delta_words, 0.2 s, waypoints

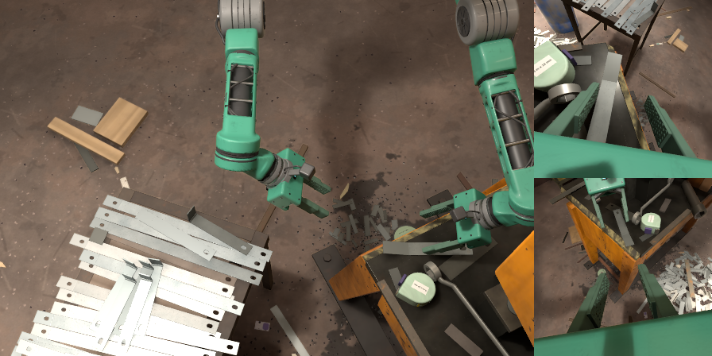R 66 1177 513, 71 68 -17, -12 -13 -99, 48. L 291 1280 482, -71 71 1, 5 3 100, 76. Base. Camera 1895, -4 90 44, 100 5 0

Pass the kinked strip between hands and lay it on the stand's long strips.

R down 1 away 1 tipaway 2 tipleft 1 L down 2 away 1 tipaway 2 ccw 1 B500500500
